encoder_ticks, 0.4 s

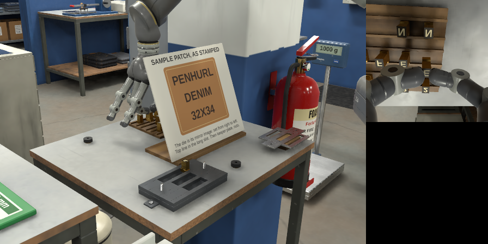R joints 24 55 -9 73 -7 61 -103, 648 -332 57, 0 0 -100, 62 78 0, 4, tips 0 -15 158, 30 113 167, 0 12 161, -30 115 165. Torso joints 791. Base. Camera 418 760 446, 11 -93 -35, -99 -12 1
2321,2679,1945,2877,1967,2743,879,4,0,-15,158,30,113,167,0,12,161,-30,115,165,791,0,0,2048

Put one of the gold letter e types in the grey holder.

2320,2657,1943,2869,1952,2781,870,0,0,-14,157,30,119,161,0,10,159,-30,114,165,791,0,0,2048
